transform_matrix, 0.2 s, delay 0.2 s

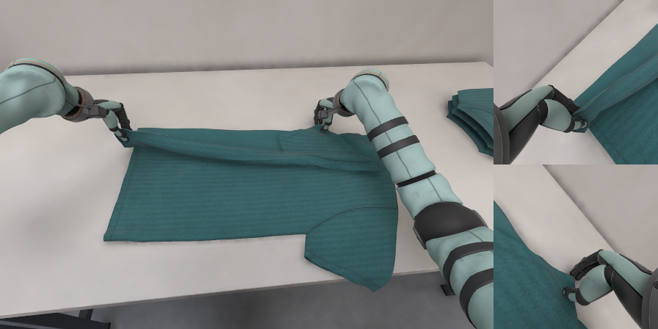R 689 -273 813, -1 1 -100, 100 6 -1, 23, tips 13 24 103, 18 59 105, 3 60 105. L 627 235 869, -11 -16 -98, -98 18 8, 0, tips 13 -30 106, 19 -42 105, 4 -39 105. Base. Head -5 38. Camera 199 -7 1271, 62 -7 -78, -9 -100 2
right matrix: -0.055 0.998 -0.006 0.689 0.998 0.055 0.005 -0.273 0.006 -0.006 -1.000 0.813; gripper: 0.023; thumb: 0.013 0.024 0.103; index: 0.018 0.059 0.105; middle: 0.003 0.060 0.105
left matrix: -0.161 -0.981 -0.109 0.627 -0.971 0.178 -0.163 0.235 0.179 0.080 -0.981 0.869; gripper: 0.000; thumb: 0.013 -0.030 0.106; index: 0.019 -0.042 0.105; middle: 0.004 -0.039 0.105
base: 0.000 0.000 0.000
head: -0.089 0.664

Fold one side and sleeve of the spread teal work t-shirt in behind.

right matrix: -0.056 0.998 -0.005 0.688 0.998 0.056 0.005 -0.274 0.006 -0.005 -1.000 0.809; gripper: 0.000; thumb: 0.016 0.049 0.095; index: 0.017 0.039 0.100; middle: 0.003 0.050 0.102
left matrix: -0.161 -0.981 -0.110 0.627 -0.971 0.178 -0.162 0.235 0.178 0.081 -0.981 0.869; thumb: 0.017 -0.064 0.089; index: 0.014 -0.019 0.093; middle: 0.004 -0.029 0.099
head: -0.087 0.666
